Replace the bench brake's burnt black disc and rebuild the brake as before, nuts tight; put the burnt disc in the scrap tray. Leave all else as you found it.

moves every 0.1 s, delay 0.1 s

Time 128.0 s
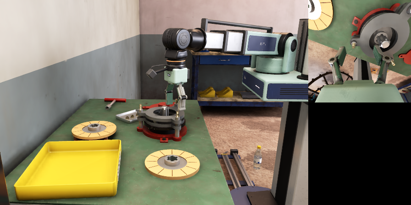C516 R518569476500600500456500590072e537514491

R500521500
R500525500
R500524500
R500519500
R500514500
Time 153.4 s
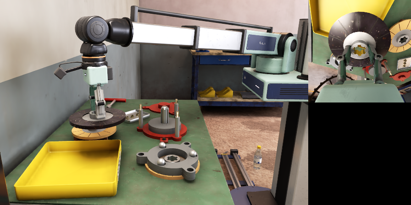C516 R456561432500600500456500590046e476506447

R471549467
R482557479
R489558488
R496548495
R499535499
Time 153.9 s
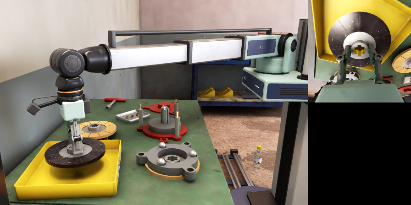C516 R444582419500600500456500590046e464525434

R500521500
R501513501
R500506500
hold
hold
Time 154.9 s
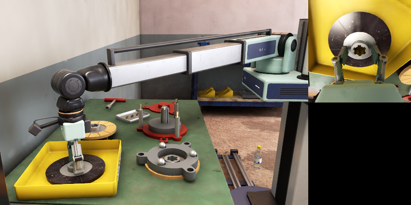C516 R444594418500600500456500590062e464535434

hold
R500494500
R500486500
R500475500
R501468503
R501468517
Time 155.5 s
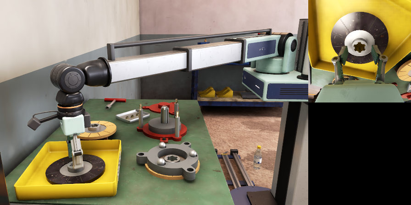C516 R444587419500600500456500590062e464529434

R500473534
R500481550
R500488559
R500494562
R500496563
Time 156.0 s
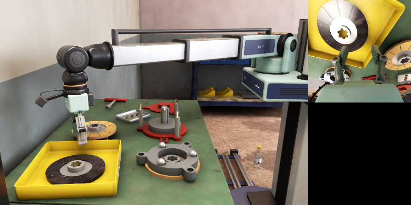C516 R444579436500600500456500590062e465522447

R500498563
R500500564
R501501564
R500503563
R501505559
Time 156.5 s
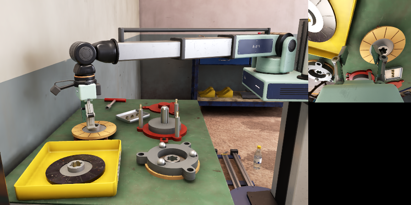C516 R444578463500600500456500590062e466522473

R500508553
R500511540
R500512526
R500510513
hold
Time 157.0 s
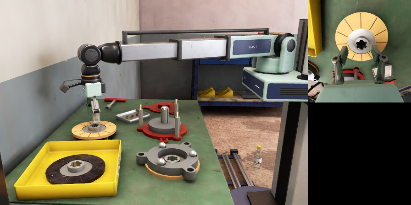C516 R444582481500600500456500590062e467525492

hold
hold
R499505500
R499510500
R499514500
R499513500
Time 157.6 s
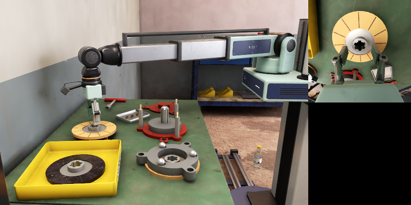C516 R444585482500600500456500590062e467528493

R500511500
R500509500
R500506500
hold
hold
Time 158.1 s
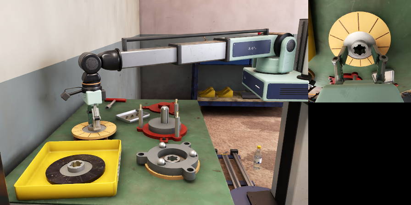C516 R444589482500600500456500590062e467531493

R500500500500500500460
R500500500500500500460
R500500500500500500460
R500500500500500500460
R500500500500500500460
R500500500500500500490
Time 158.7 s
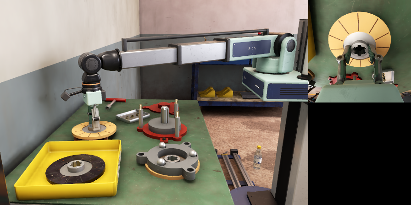C516 R444589482500600500456500590046e467531493

R500500500500500500490
R500500500500500500490
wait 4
R500496500
R500492500
R500484500
R501476500
R502467500
R505457501
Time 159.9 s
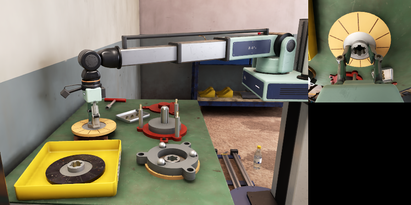C516 R444585482500600500456500590046e467528493

R513448502
R524445504
R538450506
R549460508
R557474509
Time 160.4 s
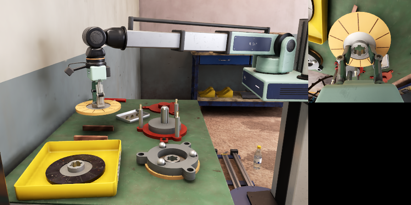C516 R451565483500600500456500590046e473510494

R562484510
R564492511
R565496511
R565498510
R565499510
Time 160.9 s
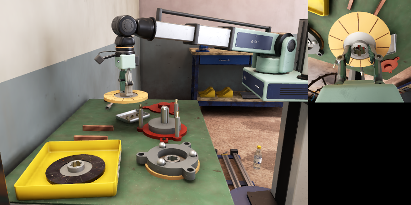C516 R479558488500600500456500590046e505505500

R565499511
R564501510
R554510509
R540519506
R522523504
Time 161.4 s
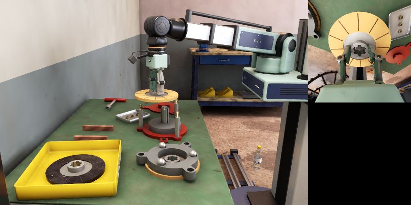C516 R504559492500600500456500590046e526506505

R510519501
R502511501
R500504500
hold
hold
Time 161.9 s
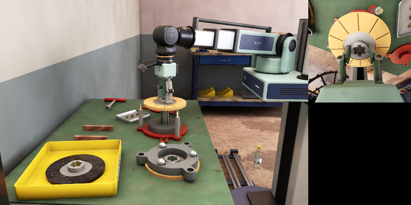C516 R510567493500600500456500590046e531512506

hold
R500501500
R500503500
R500506500
R500506500
R501506500
R500505500
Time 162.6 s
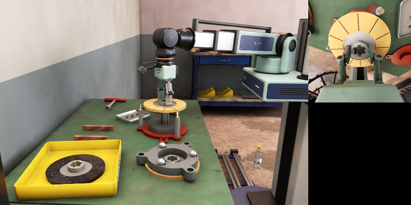C516 R509569493500600500456500590046e531514506

R500505500
R500505501
R500506501
R501506500
R500506500
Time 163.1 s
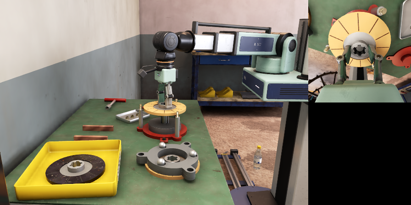C516 R509572493500600500456500590046e531517506

R500506500
R500506500
R500506500
R501505500
R500505500
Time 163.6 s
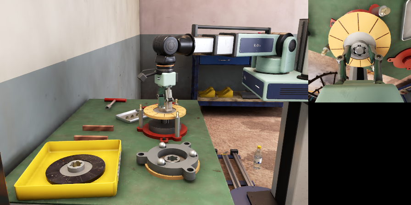C516 R509575493500600500456500590046e531519506

R500506500
R500506500
R500506500
R501505500
R500505500
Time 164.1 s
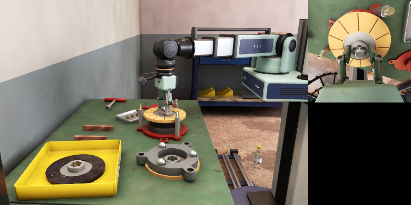C516 R509579493500600500456500590046e531522506

R500506500
R500506500
R500506500
R501506500
R500506501
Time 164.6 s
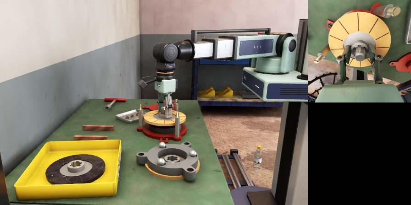C516 R509582493500600500456500590046e531525506

R500506501
R500505500
R500505500
R500505500
R500503500
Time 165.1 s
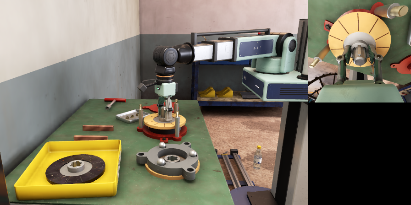C516 R510585493500600500456500590046e531527506

hold
hold
R500502500500500500516
hold
hold
R500501500
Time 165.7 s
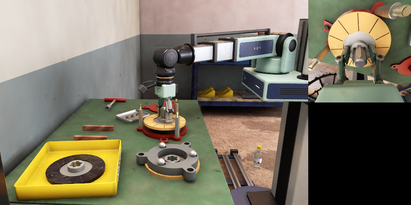C516 R509586493500600500456500590059e531528506

hold
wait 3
R500492500
R500483500
R500471500
R500462500
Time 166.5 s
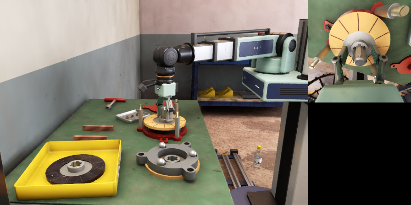C516 R510584493500600500456500590062e531527506

R500457500
R501455498500500500510
R502460484
R504466468
R506479449
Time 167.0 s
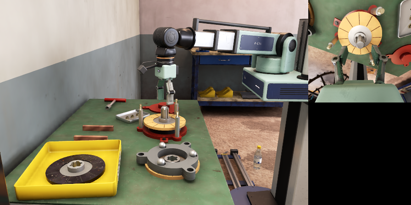C516 R510566492500600500456500590066e531512505

R508490438
R509498432
R510500430
R509500430
R509500431
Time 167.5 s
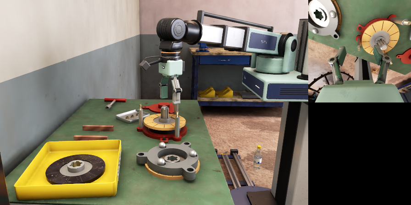C516 R513561467500600500456500590072e532507482

R509501431
R509502431
R509506431
R509511432
R509521435
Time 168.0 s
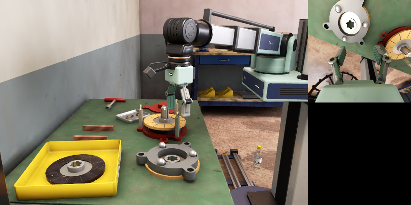C516 R517562437500600500456499590072e534507455

R508530440
R506541452
R504547465
R503544480
R502534490
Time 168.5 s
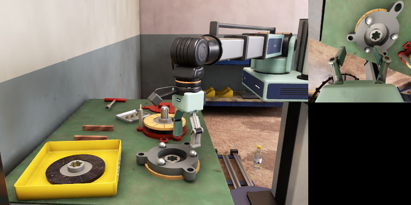C516 R520577412500600500456500590072e536523431

R500519497
R500509500
hold
hold
hold
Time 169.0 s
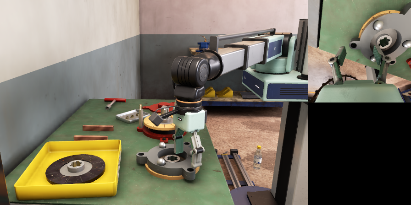C516 R521584411500600500456500590072e536527431

R500506500
R500513500
R500517500
R500517500
R500514500
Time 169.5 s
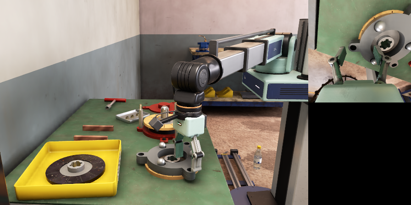C516 R521588411500600500456500590072e536530431

R500511500
R500507500
R500503500
hold
hold
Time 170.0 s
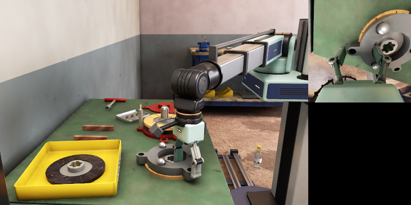C516 R521592411500600500456500590072e536534431

R500500500500499500500
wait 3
R500500500500500500460
R500500500500500500460
R500500500500500500460
hold
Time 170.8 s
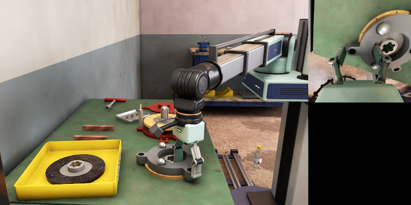C516 R521592411500600500455500589072e536534431

R500500500500500500460
R500500500500500500490
R500500500500500500490
R500500500500500500490
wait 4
R500496500
R500492500501500500500
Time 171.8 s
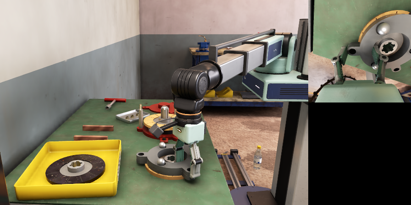C516 R521592411500600500455500589063e536534431

R500484500
R500475501
R500462503
R500451507
R499440517
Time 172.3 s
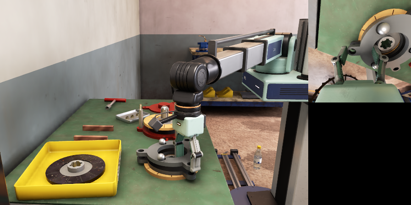C516 R521584411501600499455502589063e535525432

R499437530
R498446546
R499460558
R498476567
R498486571
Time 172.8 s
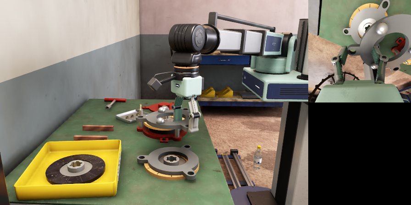C516 R520564424501600499455502589063e535509444

R498493572
R498496572
R497496572
R497497571503500502500
R498501566
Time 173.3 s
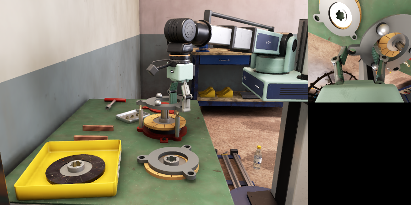C516 R519562455501600498455502589063e536507473

R499507557
R499512538
R499514519
R499509506
hold
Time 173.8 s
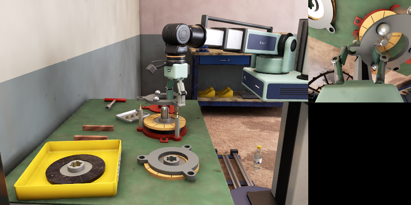C516 R518566476501600498455502589063e537511492

hold
R501496500
hold
R501497500504500502500
hold
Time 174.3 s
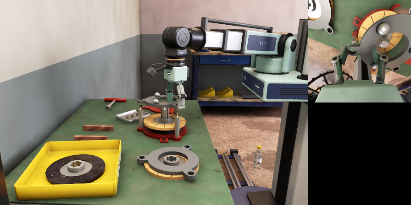C516 R518568476501600499455502589063e538513492

R500498500505500502500
R500499500
R500501500504500502500
R501503500
R501503501
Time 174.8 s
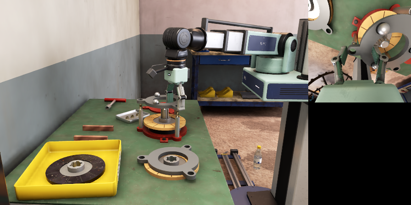C516 R518569476500600501455499589063e538514491

R501503501
R500503501503500502500
R500503500
R500503500
R500503501
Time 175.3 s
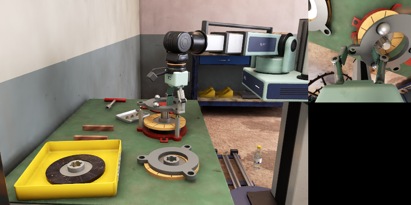C516 R518572476499600502455498589063e538516491

R500503501
R500503501
R501503500
R501503500
R501503500
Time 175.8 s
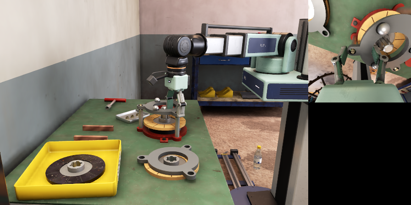C516 R518575476499600502455498589063e538519491

R500503501
R500504500
R500504500
R500503500
R500502500
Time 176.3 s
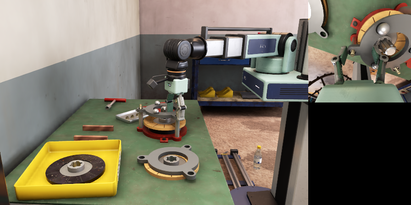C516 R518578476499600502455498589063e538522491

R500502500
R500503500
R500503500
R500504500
R501503500
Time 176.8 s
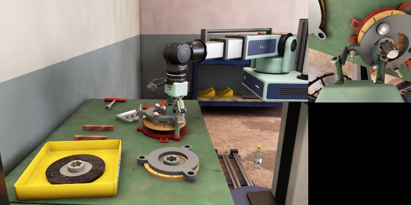C516 R518580476499600502455498589063e538524491

R501504500
R501503500
R500503500
R500503500
R500503500
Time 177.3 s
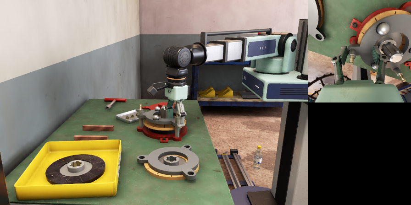C516 R518584476499600502455498589063e538526491

R500503500
R500503500
R500502500
hold
hold
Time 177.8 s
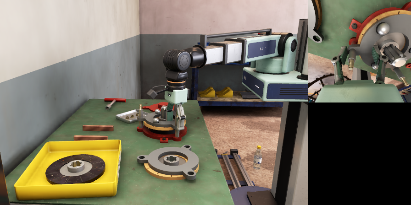C516 R518586476499600502455498589063e538528491

R500496500
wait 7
R500496500503500501510
R500500500500500500509
hold
hold
hold
